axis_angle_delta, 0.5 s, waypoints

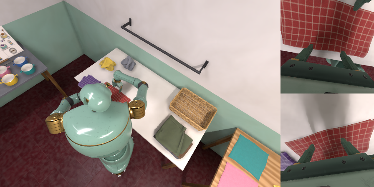R 502 -132 60, -10 14 -99, -79 -61 -1, 87. L 415 -28 58, 10 -12 -99, -79 -61 0, 90. Base. Camera -300 -138 1288, 49 -16 -86, -21 -98 6

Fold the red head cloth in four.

right position: 0.4 0.0 -4.1; rotation: -0.12 -0.12 0.99 0.6; gripper: 9.0
left position: 0.4 -0.8 -4.0; rotation: -0.37 -0.18 0.91 0.7
